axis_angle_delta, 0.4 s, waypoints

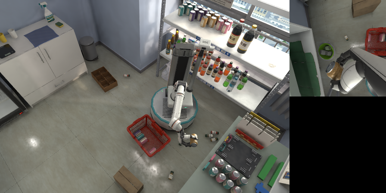R 737 94 753, 1 94 -35, 23 -34 -91, 59, tips 21 26 176, 34 105 178, 9 107 178, -14 61 79, -31 60 72. Base. Camera 1425 -302 2333, -59 -4 -81, -8 100 1

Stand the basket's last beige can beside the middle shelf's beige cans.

position: -1.4 7.2 13.3; rotation: 0.43 -0.69 0.58 23.4; gripper: 4.4; thumb: 0.2 3.0 -0.7; index: -0.2 -1.6 -0.3; middle: -0.1 -1.6 -0.4; ring: 0.0 0.0 0.0; little: 0.1 0.0 0.0
base: 0.0 0.0 0.0
